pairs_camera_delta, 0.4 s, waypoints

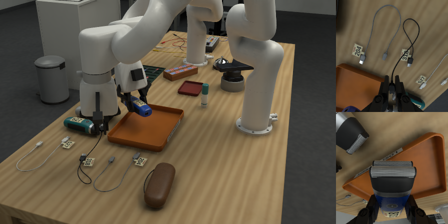R -108 -30 1214, 20 96 21, 78 -29 56, 46. L -194 39 1020, -2 86 50, -99 5 -13, 12. Camera 632, 2 -88 -47

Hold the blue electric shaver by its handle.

R: position x=+16 y=+15 z=-26 rotation rx=-0.4 ry=+15.3 rz=+8.4 grip=-9 | L: position x=+45 y=-16 z=+20 rotation rx=+0.0 ry=-4.4 rz=-2.3 grip=-12
